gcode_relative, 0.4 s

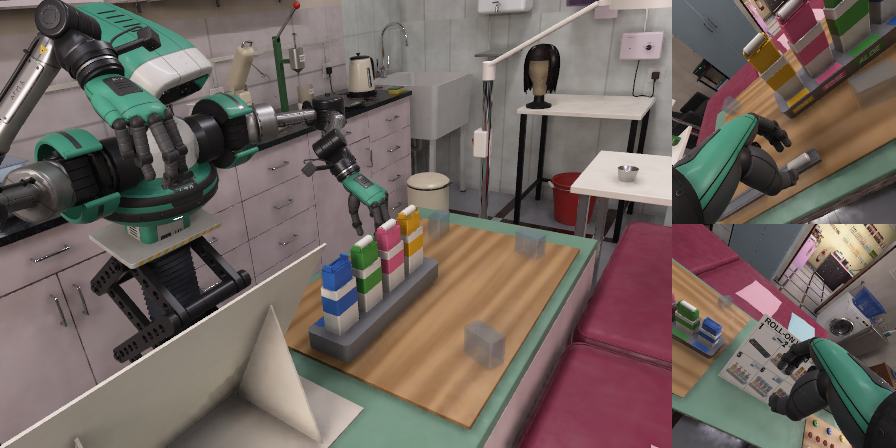R 522 -281 359, 1 0 -100, 100 -1 1, 38, tips 15 20 125, 24 73 125, 6 73 126, -10 41 66, -21 39 59. L 519 207 62, 1 0 -100, -100 2 -1, 33, tips 15 -23 125, 24 -71 125, 7 -71 126, -10 -40 66, -22 -39 60. Base. Camera 1114 -637 546, -58 71 -40, 79 60 -9

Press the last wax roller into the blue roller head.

T1 G91 G1 X0.0 Y0.0 Z0.0 A0.0 B0.0 C0.0 S37.5
T2 G91 G1 X-2.0 Y-3.0 Z-18.9 A0.0 B0.0 C0.0 S32.2
T2 M100 (thumb) -0.1 -1.5 0.0
T2 M100 (middle) 0.0 1.0 0.0
